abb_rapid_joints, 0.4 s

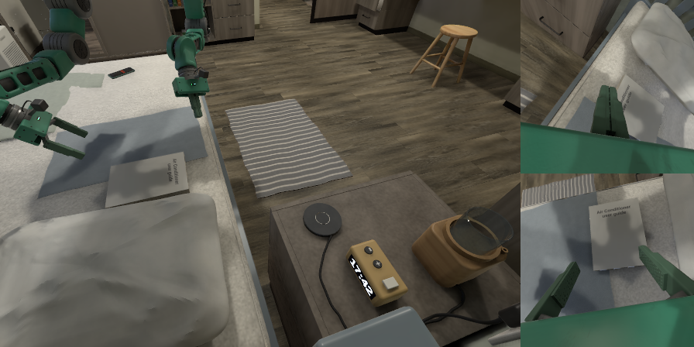R joints 39 -36 69 67 100 -149 136, 352 -338 195, 16 61 -77, 98 -22 3, 104. L joints -32 -34 32 106 7 -72 60, 431 20 183, 68 -19 -71, 0 -96 26, 0. Torso joints 133. Base. Camera 1144 -222 681, -56 39 -73, 58 82 -1
T_ROB_R: MoveAbsJ [38.7,-36.1,68.9,67.4,100.1,-149.0,136.1], vmax, fine, tool0;
T_ROB_R: g_MoveTo 104.0;
T_ROB_L: MoveAbsJ [-32.3,-34.0,32.0,105.8,6.9,-71.8,60.2], vmax, fine, tool0;
T_ROB_L: g_MoveTo 0.0;
Set_torso [132.9];
Set_base [0.0,0.0,0.0];

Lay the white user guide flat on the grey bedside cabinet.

T_ROB_R: MoveAbsJ [42.7,-35.7,70.5,65.8,99.1,-149.6,137.6], vmax, fine, tool0;
T_ROB_L: MoveAbsJ [-36.0,-26.3,33.2,98.8,8.3,-76.4,42.5], vmax, fine, tool0;
